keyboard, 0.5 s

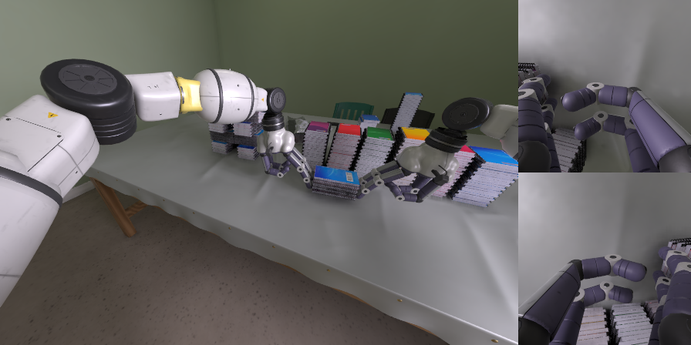R 507 452 508, -17 98 6, -93 -18 32, 60, tips 29 41 157, 29 127 229, -29 128 230, -29 36 172. L 95 450 652, 17 98 -6, -93 18 32, 62, tips 29 -40 152, 29 -128 230, -29 -126 231, -29 -34 156. Camera 475, 0 53 85, 100 0 0

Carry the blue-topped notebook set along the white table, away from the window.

R> a71 f1 w17 j1 z16 L> a67 f2 w15 l1 z16
